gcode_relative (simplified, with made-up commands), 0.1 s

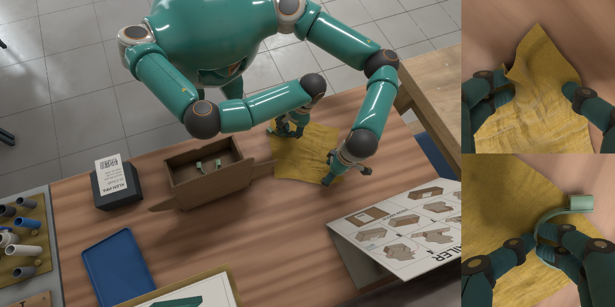R 400 140 804, 4 -12 -99, -94 -35 1, 0, tips 0 -10 146, 12 8 146, -12 4 144. L 573 215 796, -1 0 -100, 63 -77 0, 48, tips 0 33 145, 12 -31 146, -12 -33 146. Base. Camera 715 -180 1646, -33 13 -93, 33 94 1

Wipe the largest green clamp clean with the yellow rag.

T1 G91 G1 X10.0 Y2.3 Z4.7 A1.4 B0.5 C0.1 S0.1
T2 G91 G1 X0.0 Y0.0 Z0.0 A0.0 B0.0 C0.0 S49.9
